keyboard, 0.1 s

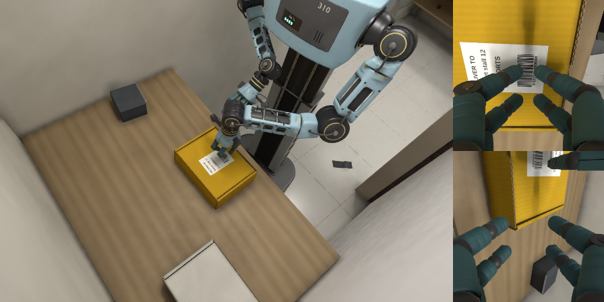R 138 969 730, -56 67 -48, -51 -74 -44, 40, tips 18 -28 131, 19 28 131, -19 28 131, -19 -28 131. L 116 997 585, 0 100 0, 76 0 65, 11, tips 19 13 131, 19 -14 131, -19 -14 131, -19 14 131. Base. Camera 1129, 11 86 50, 99 -12 0

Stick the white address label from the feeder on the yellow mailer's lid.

R> a5 r1 w2 z7 thumb 0 -6 0 index 0 6 0 middle 0 6 0 ring 0 -6 0 L> d11 r8 s14 z6 thumb 0 6 0 index 0 -6 0 middle 0 -5 0 ring 0 6 0
